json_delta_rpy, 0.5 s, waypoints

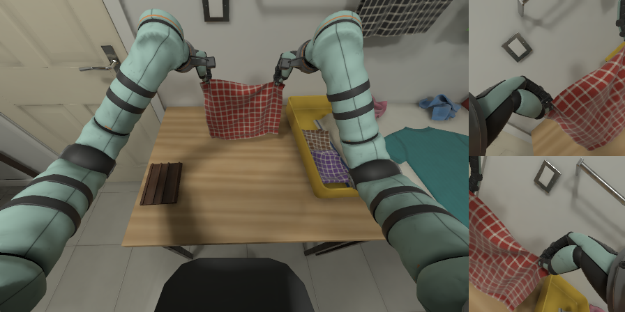R 616 -129 274, 18 19 -96, 97 9 20, 0, tips 15 38 103, 18 47 105, 4 42 103. L 617 78 277, 19 -19 -96, -98 6 -21, 0, tips 11 -41 101, 18 -47 105, 3 -46 104. Base. Head 0 46. Camera 144 0 550, 59 0 -81, 0 -100 0

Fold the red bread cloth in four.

{"right": {"position": {"x": -0.5, "y": 0.2, "z": 0.6}, "rotation": {"roll": -0.2, "pitch": 0.7, "yaw": 0.0}, "thumb": {"thumb_x": 2.7, "thumb_y": 27.0, "thumb_z": -16.3}, "index": {"index_x": -1.2, "index_y": -21.7, "index_z": -11.2}, "middle": {"middle_x": -0.2, "middle_y": -6.9, "middle_z": -3.9}}, "left": {"position": {"x": -0.3, "y": -0.5, "z": -0.2}, "rotation": {"roll": 0.4, "pitch": 0.4, "yaw": 0.5}, "thumb": {"thumb_x": 6.0, "thumb_y": -23.7, "thumb_z": -14.5}, "index": {"index_x": -1.1, "index_y": 21.7, "index_z": -11.2}, "middle": {"middle_x": 1.4, "middle_y": 9.3, "middle_z": -4.8}}}
